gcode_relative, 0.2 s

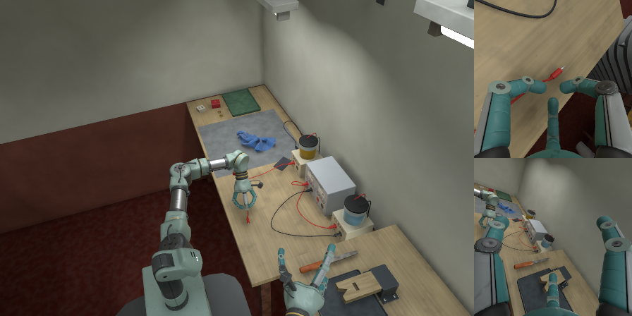R 395 -85 485, 61 79 -7, 79 -61 -1, 142, tips 0 -82 147, 71 41 147, -71 41 147. L 376 490 48, -8 -52 -85, -14 -84 53, 24, tips 0 20 133, 18 -10 132, -17 -10 133. Base. Camera 129 -494 1285, 17 73 -67, 95 -29 -8

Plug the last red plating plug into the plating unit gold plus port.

T2 G91 G1 X-0.5 Y-9.6 Z-11.8 A0.0 B0.0 C-0.3 S24.1
